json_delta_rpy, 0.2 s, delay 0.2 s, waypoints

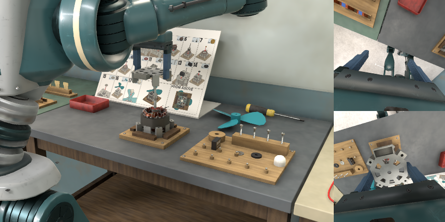R 380 -178 193, 0 0 -100, 17 99 0, 86. L 320 200 244, 0 0 -100, 0 -100 0, 110. Base. Camera -601 -594 435, 89 33 -32, 35 -93 1

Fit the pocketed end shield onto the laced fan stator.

{"right": {"position": {"x": -1.8, "y": -11.8, "z": -28.6}, "rotation": {"roll": -0.4, "pitch": 0.3, "yaw": -0.4}, "grip": 0.74}, "left": {"position": {"x": 0.3, "y": -0.1, "z": 0.3}}, "base": {"forward": -0.1, "left": -0.3, "turn_left": 0.0}}
